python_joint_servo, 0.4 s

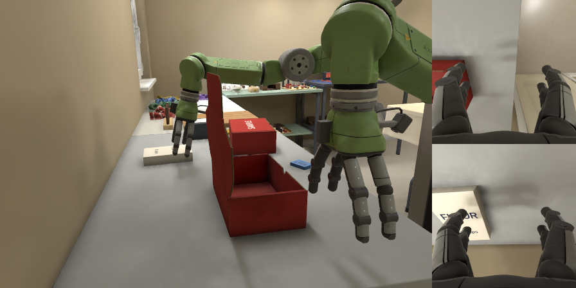R joints 7 22 44 31 152 100 50, 680 -261 78, 25 1 -97, -4 100 0, 126, tips 18 -73 147, 18 73 147, -18 73 147, -18 -73 147. L joints 14 -33 85 61 59 -147 -45, 427 290 121, -1 1 -100, 0 100 1, 126, tips 18 74 146, 18 -74 146, -18 -73 146, -18 74 146. Torso joints 723. Base. Camera 666 676 346, -11 -96 -28, -99 12 -4
right.servo_j([0.127, 0.382, 0.774, 0.547, 2.652, 1.739, 0.870])
right.gripper.move(0.126)
right.move_thumb(0.018, -0.073, 0.147)
right.move_index(0.018, 0.073, 0.147)
right.move_middle(-0.018, 0.073, 0.147)
right.move_ring(-0.018, -0.073, 0.147)
left.servo_j([0.251, -0.582, 1.478, 1.064, 1.030, -2.572, -0.789])
left.gripper.move(0.126)
left.move_thumb(0.018, 0.074, 0.146)
left.move_index(0.018, -0.074, 0.146)
left.move_middle(-0.018, -0.073, 0.146)
left.move_ring(-0.018, 0.074, 0.146)
torso.move(0.723)
base.move(0.000, 0.000, 0.000)

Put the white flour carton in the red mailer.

right.servo_j([0.134, 0.395, 0.760, 0.538, 2.661, 1.731, 0.866])
right.move_thumb(0.018, -0.072, 0.147)
right.move_index(0.018, 0.073, 0.146)
left.servo_j([0.238, -0.579, 1.480, 1.059, 1.026, -2.572, -0.777])
left.move_middle(-0.018, -0.074, 0.146)
base.move(0.020, -0.062, 0.016)
